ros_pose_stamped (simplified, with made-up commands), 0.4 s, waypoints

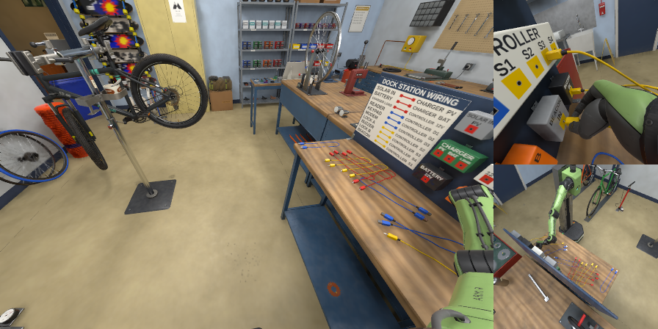R 232 -842 96, 0 -74 -67, -99 9 -9, 0, tips 14 37 124, 16 59 125, 7 45 63, -10 44 56. Base. Head -8 39. Camera 134 -12 600, 76 -11 -63, -15 -99 0
pose: {position: {x: 0.2325, y: -0.8417, z: 0.0960}, orientation: {x: 0.603, y: -0.686, z: 0.304, w: 0.269}}
gripper: {position: 0.0002}
thumb: {thumb_x: 0.0137, thumb_y: 0.0368, thumb_z: 0.1236}
index: {index_x: 0.0162, index_y: 0.0586, index_z: 0.1249}
middle: {middle_x: 0.0069, middle_y: 0.0453, middle_z: 0.0627}
ring: {ring_x: -0.0100, ring_y: 0.0435, ring_z: 0.0556}
base: {forward: 0.0000, left: 0.0000, turn_left: 0.000}
head: {pan: -0.148, tilt: 0.688}

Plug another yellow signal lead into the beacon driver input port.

pose: {position: {x: 0.2327, y: -0.8468, z: 0.0959}, orientation: {x: 0.598, y: -0.690, z: 0.311, w: 0.262}}
gripper: {position: 0.0000}
thumb: {thumb_x: 0.0228, thumb_y: 0.0768, thumb_z: 0.1005}
index: {index_x: 0.0255, index_y: 0.0187, index_z: 0.1000}
middle: {middle_x: 0.0067, middle_y: 0.0454, middle_z: 0.0621}
ring: {ring_x: -0.0100, ring_y: 0.0435, ring_z: 0.0557}
base: {forward: 0.0001, left: 0.0000, turn_left: 0.000}
